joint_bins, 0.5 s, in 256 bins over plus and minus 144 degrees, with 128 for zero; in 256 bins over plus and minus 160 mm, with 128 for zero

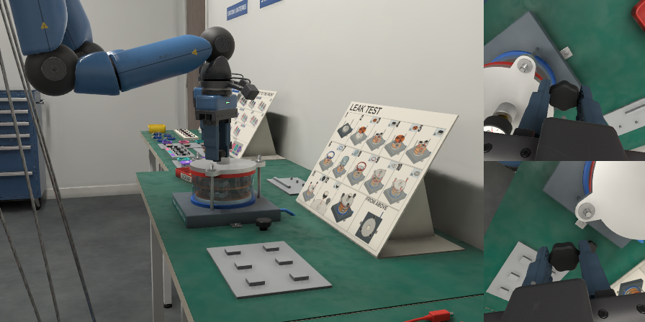R joints -3 1 104 0 -105 -131, 442 -200 170, 1 0 -100, 72 69 0, 35. L joints -22 15 88 0 -103 156, 497 45 178, 0 0 -100, 72 69 0, 35. Torso joints 842. Base. Camera 146 -1206 342, 32 93 -18, 94 -33 1

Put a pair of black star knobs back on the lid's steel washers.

122 129 126 128 129 129 64 123 125 131 128 128 139 63 128 128 128 128
